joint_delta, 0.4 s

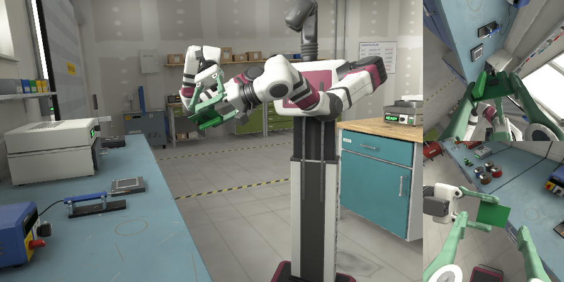R joints 49 49 111 -121 97 -134, 520 -204 330, 72 27 -64, 2 -93 -38, 94. L joints 71 -9 61 62 -80 97, 563 -176 293, 2 -93 -38, 78 -22 59, 59. Torso joints 793. Camera 1270 217 382, -86 -47 -20, -47 88 -6

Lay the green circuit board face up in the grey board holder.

R500500499501500499500 L499501500502502049492
